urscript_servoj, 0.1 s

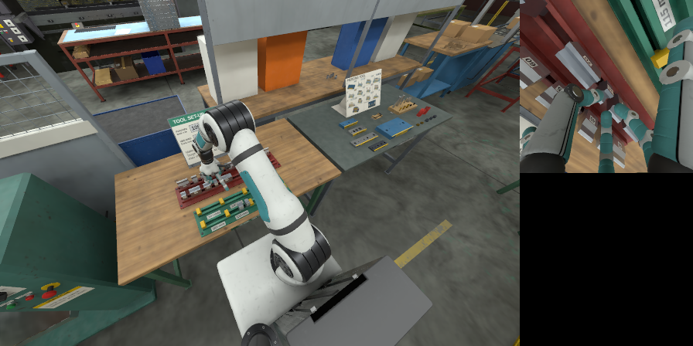R joints -9 46 92 0 42 -80, 633 97 91, -1 0 -100, 1 100 0, 25, tips 0 -20 146, 112 -36 130, 12 17 146, -12 16 147, -113 -37 129. Torso joints 806. Camera 10 151 877, 54 -30 -79, -49 -87 0
servoj([-0.1645, 0.8086, 1.6046, 0.0026, 0.7330, -1.3992])
rq_move(215)
set_thumb([0.000, -0.020, 0.146])
set_index([0.112, -0.036, 0.130])
set_middle([0.012, 0.017, 0.146])
set_ring([-0.012, 0.016, 0.147])
set_little([-0.113, -0.037, 0.129])
set_torso([0.806])

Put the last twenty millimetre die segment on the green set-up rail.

servoj([-0.1656, 0.8141, 1.5949, 0.0037, 0.7309, -1.3983])
set_thumb([0.000, -0.021, 0.146])
set_index([0.113, -0.036, 0.130])
set_middle([0.012, 0.016, 0.146])
set_little([-0.113, -0.036, 0.129])
